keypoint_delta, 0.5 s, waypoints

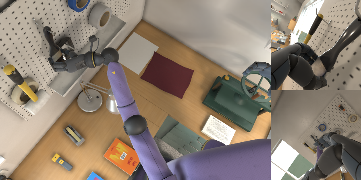R 483 665 319, -77 -2 -64, -64 -2 77, 83, tips 17 -11 104, 26 92 107, 7 92 107. L -219 804 456, -82 31 48, 53 10 84, 45, tips 16 -9 105, 26 -69 106, 7 -69 106. Camera 2372, 9 92 38, 99 -10 0

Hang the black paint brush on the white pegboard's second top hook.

R500500500500500500500500500 L500501500517503524485497474t500517499i500483500m500482500
